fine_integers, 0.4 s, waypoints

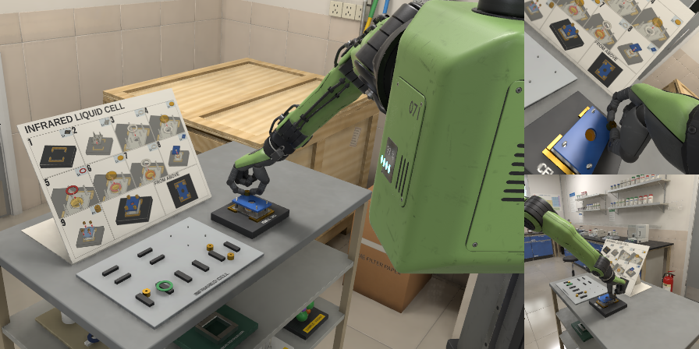R 199 -719 45, 0 0 -100, 84 -55 0, 0, tips 11 36 107, 25 56 108, 7 44 75, -10 40 66. Base. Camera 321 457 658, -12 -90 -42, -99 10 7
19903,-71912,4547,-27633,-14921,-46,0,1106,3569,10676,2534,5650,10773,660,4428,7453,-982,4040,6645,0,0,0

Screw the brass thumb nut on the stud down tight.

19940,-71938,4542,-27498,-14998,-10,0,1921,3934,10366,1974,5322,10478,659,4335,7361,-984,4039,6566,2,-1,-11
